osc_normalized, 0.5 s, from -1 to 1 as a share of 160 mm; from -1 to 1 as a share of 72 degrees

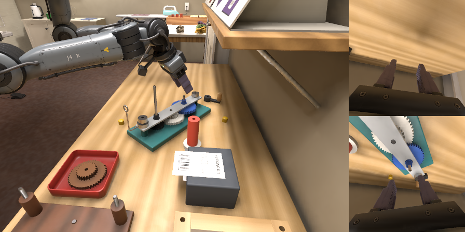R 529 54 137, 41 29 -87, -58 82 0, 50. L 451 421 95, 63 13 -77, -21 98 0, 47. Base. Camera 581 -562 409, -11 83 -54, 99 14 0

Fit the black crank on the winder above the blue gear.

[0.000, 0.000, 0.000, 0.000, 0.000, 0.000, -0.07, 0.000, 0.000, 0.000, 0.000, 0.000, 0.000, -0.01, 0.100, 0.237, -0.191]
